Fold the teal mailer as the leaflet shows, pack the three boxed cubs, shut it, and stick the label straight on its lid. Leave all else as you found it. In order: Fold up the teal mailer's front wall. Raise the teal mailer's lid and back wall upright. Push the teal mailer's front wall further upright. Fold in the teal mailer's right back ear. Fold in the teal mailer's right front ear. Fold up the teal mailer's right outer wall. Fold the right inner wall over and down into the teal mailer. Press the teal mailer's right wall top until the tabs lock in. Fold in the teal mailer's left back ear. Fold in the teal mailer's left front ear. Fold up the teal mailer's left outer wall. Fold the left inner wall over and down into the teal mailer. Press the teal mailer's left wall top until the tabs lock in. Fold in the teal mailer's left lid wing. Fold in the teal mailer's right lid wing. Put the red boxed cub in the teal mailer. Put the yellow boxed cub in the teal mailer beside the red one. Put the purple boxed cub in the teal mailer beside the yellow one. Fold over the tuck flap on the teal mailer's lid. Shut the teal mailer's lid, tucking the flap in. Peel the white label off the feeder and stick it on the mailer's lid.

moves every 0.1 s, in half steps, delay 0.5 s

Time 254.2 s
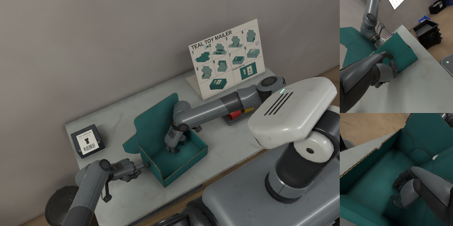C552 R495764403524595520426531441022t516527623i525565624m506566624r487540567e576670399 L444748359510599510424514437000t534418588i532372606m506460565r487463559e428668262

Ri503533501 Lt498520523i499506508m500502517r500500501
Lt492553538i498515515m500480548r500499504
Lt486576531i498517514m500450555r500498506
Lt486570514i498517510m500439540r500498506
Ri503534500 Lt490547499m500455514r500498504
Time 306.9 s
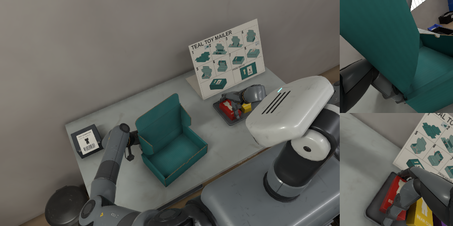C552 R558763454489599493448500586096t517474614i530613621m506609623r482609620e631665389 L463756402525596510428526435085t517504624i528403625m506403625r487459567e440684303

R498494502t500505501i500497502
R498488500t500496497i500502498m500503498r500503498
Rt500493498i500504497m500509495r499508495
Rt499491497m500509494
Rt499494499r499507496
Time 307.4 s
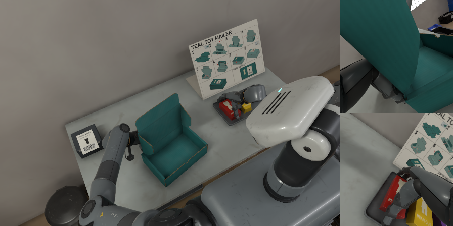C552 R558763454489599493449501586096t517478617i530616617m506609623r482609620e631665389 L463756402525596510428526435085t517504624i528403625m506403625r487459567e441684303

R500500502r500503498
Rt500504501i499494504m500496503r501495503
Rt500503500m500496503
Rt500502500i499493504m500496503
Rt500504502i499493504m500495503r500495503
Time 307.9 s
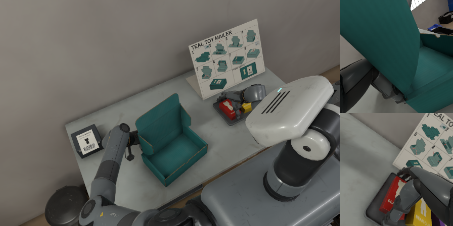C552 R558762454489599493448500586096t517477617i530618617m506617619r481616616e632664389 L463756402525596510428526435085t517504624i528403625m506403625r487459567e441684303

Rt500505503i499494503m500495503r500496503
Rt500504502i499494503m500495503r500495503
Rt500501500i499494502m500495502r501495502
Rt500501501i500501500m500495502r501494501
Rt500505503i500501500m500495501r500495500
